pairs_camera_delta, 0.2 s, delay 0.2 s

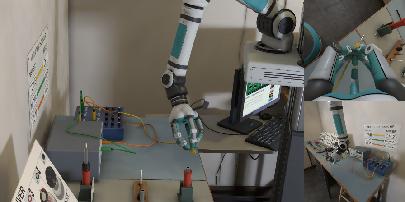R 135 156 1736, 23 93 -29, -97 21 -9, 11, tips 0 -14 144, 10 -4 143, 7 10 143, -7 13 144, -12 -6 145. Camera 853, 5 -93 -36

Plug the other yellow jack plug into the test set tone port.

position x=-21 y=-6 z=-23 rotation rx=+1.0 ry=+13.9 rz=+9.0 grip=-4 thumb thumb_x=+0 thumb_y=+0 thumb_z=-1 index index_x=-1 index_y=+1 index_z=-1 middle middle_x=+0 middle_y=-1 middle_z=-1 ring ring_x=+0 ring_y=-4 ring_z=-2 little little_x=+2 little_y=+3 little_z=-2
